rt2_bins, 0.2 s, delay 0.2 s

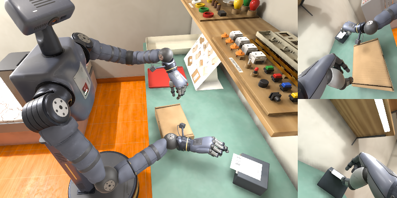R 688 -231 959, 80 -32 -51, 48 -18 86, 11, tips 15 28 125, 15 65 125, 7 43 74, -10 40 66, -21 39 59. L 539 87 1013, 0 0 -100, -57 82 0, 7, tips 15 -31 125, 16 -62 125, 6 -44 74, -10 -40 66, -22 -39 59. Base. Camera 379 -629 1664, 2 74 -68, 100 -6 -4

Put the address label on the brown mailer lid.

0 128 128 128 128 128 128 224 128 128 128 128 128 128 128 128 128 128 128 128 128 128 128 128 128 128 128 128 128 238 128 128 128 128 128 128 128 128 128 128 128 128 128 128 128 128 128 128
